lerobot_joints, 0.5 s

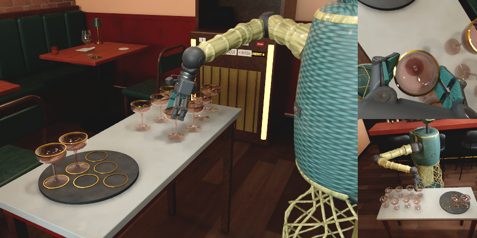R joints 115 83 55 133 74 66 38, 570 -378 115, 32 9 -94, 25 -97 0, 89. Torso joints 602. Base. Camera 464 916 621, 7 -92 -38, -100 -6 -2
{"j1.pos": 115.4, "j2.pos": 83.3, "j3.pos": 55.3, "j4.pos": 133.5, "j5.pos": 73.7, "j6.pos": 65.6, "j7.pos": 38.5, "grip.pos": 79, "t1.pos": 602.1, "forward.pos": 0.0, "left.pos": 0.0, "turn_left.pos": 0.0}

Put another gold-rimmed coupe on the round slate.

{"j1.pos": 113.5, "j2.pos": 73.0, "j3.pos": 59.6, "j4.pos": 131.4, "j5.pos": 75.2, "j6.pos": 66.6, "j7.pos": 48.9, "grip.pos": 74, "t1.pos": 602.9, "forward.pos": 0.0, "left.pos": 0.0, "turn_left.pos": 0.0}
